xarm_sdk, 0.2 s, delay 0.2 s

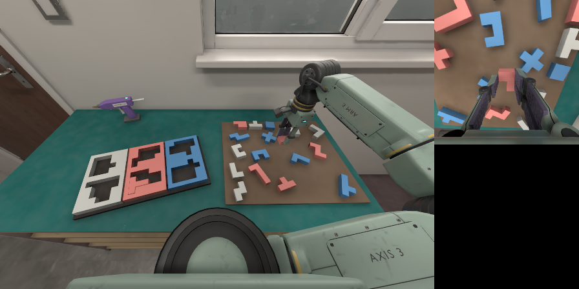R 626 -270 93, 1 0 -100, 100 9 1, 31. Base. Head 0 50. Camera 233 0 516, 64 0 -77, 0 -100 0
arm.set_servo_cartesian([625.6, -270.0, 93.4, 179.2, -0.1, 95.2])
arm.set_gripper_position(221)
base.move(0.0, 0.0, 0.0)
head.move(0.0, 50.1)

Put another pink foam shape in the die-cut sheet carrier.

arm.set_servo_cartesian([617.7, -156.6, 94.7, 179.4, -0.3, 97.7])
arm.set_gripper_position(216)
base.move(-0.2, -0.2, 0.0)
head.move(0.2, 50.0)
